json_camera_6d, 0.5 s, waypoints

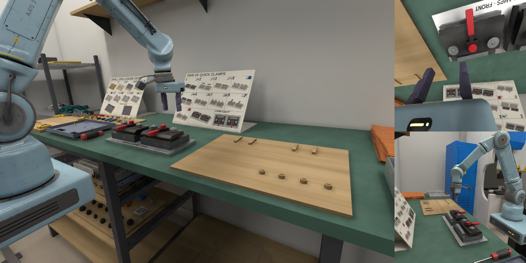R -110 -88 738, 6 96 28, -83 -11 55, 52. Base. Camera 267, -6 -96 -28
{"arm": {"position": [-0.110, -0.088, 0.738], "rotation": [-0.557, 0.267, -0.786, -0.828, -0.105, 0.551], "gripper": 0.052}, "base": [0.000, 0.000, 0.000]}

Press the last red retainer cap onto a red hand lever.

{"arm": {"position": [-0.025, -0.105, 0.660], "rotation": [-0.557, 0.261, -0.789, -0.828, -0.099, 0.552], "gripper": 0.072}, "base": [0.000, 0.000, 0.000]}
